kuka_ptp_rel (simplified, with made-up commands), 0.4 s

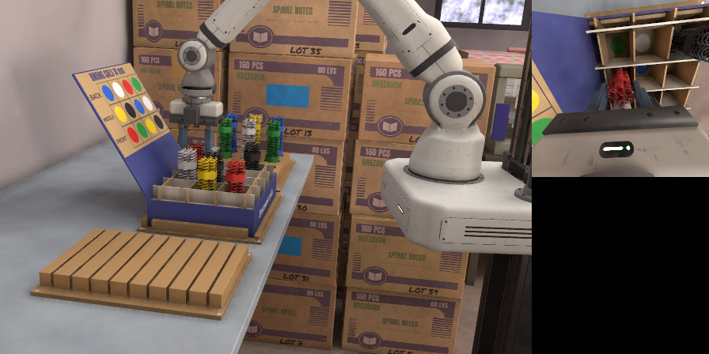R joints 12 36 101 0 43 89, 593 -112 118, 0 0 -100, -98 19 0, 45. Torso joints 544. Base. Camera 458 1178 447, -2 -96 -28, -100 1 4

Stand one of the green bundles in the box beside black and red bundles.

PTP_REL {A1 -0.01, A2 -0.81, A3 -0.19, A4 -0.01, A5 1.00, A6 0.03}
